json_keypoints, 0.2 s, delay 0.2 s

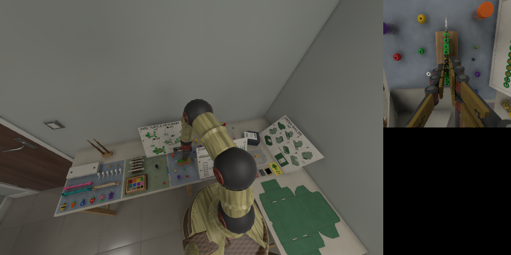R 499 64 91, 0 7 -100, 100 -9 0, 7. Base. Camera 50 168 1108, 58 -21 -79, -33 -94 0
{"arm": {"points": [498.5, 56.0, 210.8, 485.3, 65.7, 91.2, 512.2, 63.2, 91.1]}, "base": [0.0, 0.0, 0.000]}

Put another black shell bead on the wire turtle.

{"arm": {"points": [498.6, 54.2, 210.2, 486.5, 63.7, 90.6, 511.2, 61.4, 90.5]}, "base": [0.3, 0.1, 0.000]}
